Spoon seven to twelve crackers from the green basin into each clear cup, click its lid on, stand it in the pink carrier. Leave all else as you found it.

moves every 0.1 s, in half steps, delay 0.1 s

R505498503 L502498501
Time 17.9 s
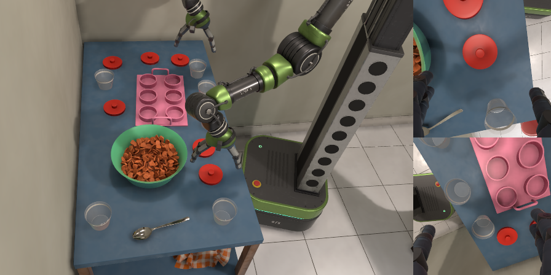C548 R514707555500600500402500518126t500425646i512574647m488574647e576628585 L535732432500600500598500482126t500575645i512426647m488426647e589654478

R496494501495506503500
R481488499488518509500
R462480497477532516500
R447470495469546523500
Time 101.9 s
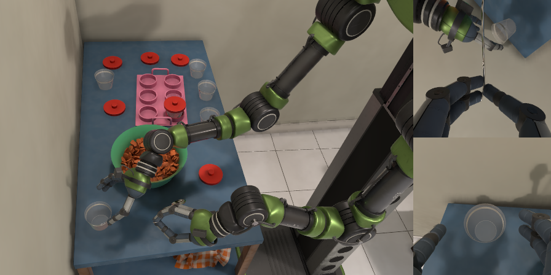C548 R454737391428564473465500594100t500441645i512558646m488558647e567699460 L495709364408527527504577436000t500508644i512495646m488495645e625713371

hold
hold
hold
hold
R494518500t500505500i500495500m500495500
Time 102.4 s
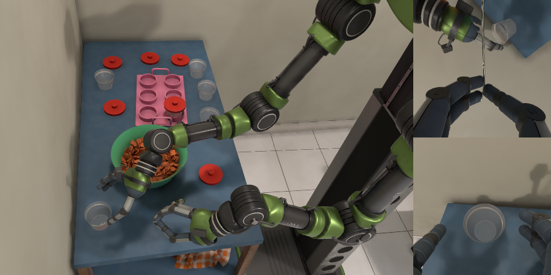C548 R454737392428564473465500594100t500441645i512558646m488558647e567699460 L495709365408527527504577436000t500508644i512495646m488495645e625713371

R484538496
R476560494t500501500i500499500m500499500
R471570493t500505501i500496501m500496501
R473568492t500501500i500499500m500498500
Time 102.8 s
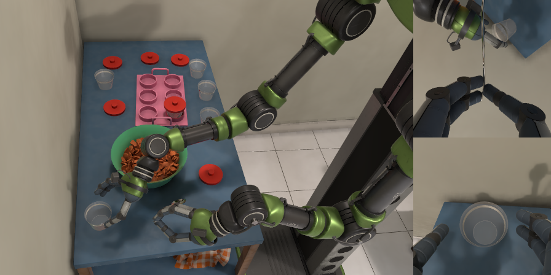C548 R451744391428564473465500594093t500444645i512554646m488555647e564697459 L495709364408527527504577436000t500508644i512495646m488495645e625713371

R478556493m500498500
R487534497
hold
hold
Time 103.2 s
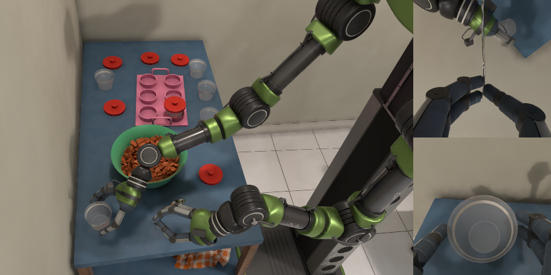C548 R447753389428564473465500594089t500446645i512553647m488553647e557692456 L495709364408527527504577436000t500508644i512495646m488495645e625713371

Rt500504500i500495500m500496500
Rt500505500
Rt500505500i500495500m500495500
Rt500505500i500495500m500495500
Rt500505500i500495500m500495500
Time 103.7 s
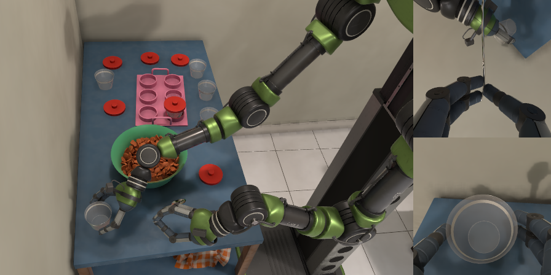C548 R447753389428564473465500594082t500450645i512549646m488549647e556691456 L495709364408527527504577436000t500508644i512495646m488495645e625713371

Rt500505500i500495500m500495500
Rt500505500i500495500m500495500
Rt500505500i500495500m500495500
Rt500505500i500495500m500495500
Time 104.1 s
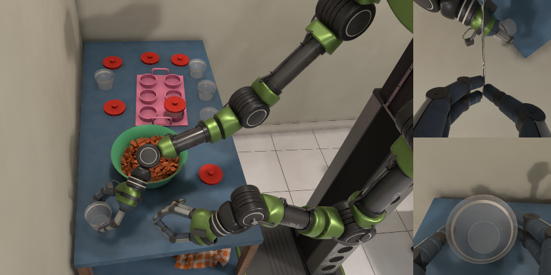C548 R447753389428564473465500594071t500456645i512543646m488544647e556691456 L495709364408527527504577436000t500508644i512495646m488495645e625713371

Rt500500501i500499500m500495500
Rt500499500m500495500
Rm500495500
Rt500502500i500499500m500499500
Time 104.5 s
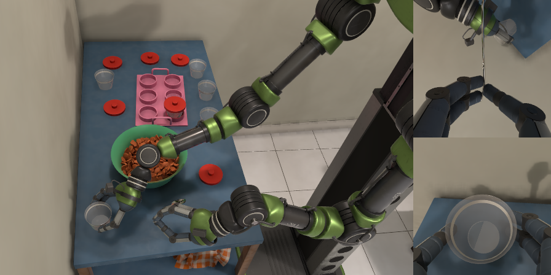C548 R447753389428564473465500594067t500456646i512542646m488539647e556691456 L495709364408527527504577436000t500508644i512495646m488495645e625713371

Rt500507500i500496500m500498500
Rt500510499i500493500m500496499
Rt500510499m500494499
Rt500510499i500492500m500492499
Ri500491499
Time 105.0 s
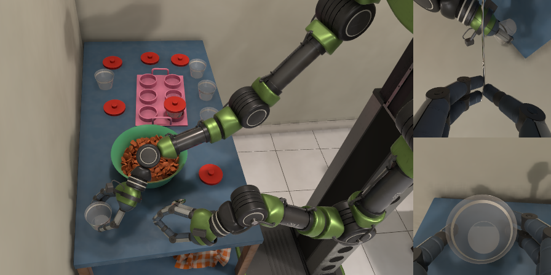C548 R447753389428564473465500594064t500459645i512541647m488538647e557691456 L495709364408527527504577436000t500508644i512495646m488495645e625713371

hold
hold
R502472501
R503444503498498501500
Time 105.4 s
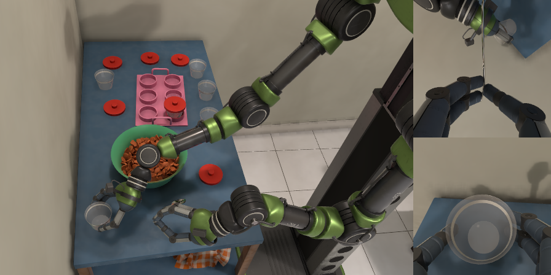C548 R447753389428564473465500594063t500459645i512541646m488538647e557691456 L495709364408527527504577436000t500508644i512495646m488495645e625713371

R511412518498494501500
R521396540498488501500 L501498504498500499500
R538392575498484501500 L495498520489496497500
R554394606498482501500 L484496541480492493500
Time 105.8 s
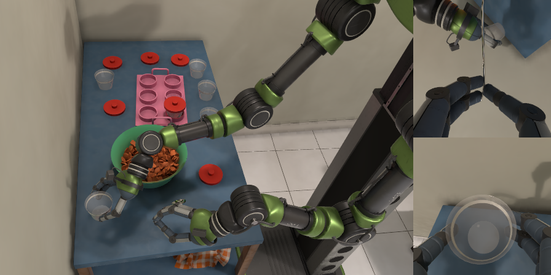C548 R449739393429564470461500592063t500459645i512540646m488538647e561695459 L495709365408528527504576436000t500508644i512495646m488495645e625713371

R569410629500484500500 L473492571467484492500
R578426641501488502500 L463486594461476492500
R584446648502492499500 L454474611471462499500
R587464651 L448466619486452510500
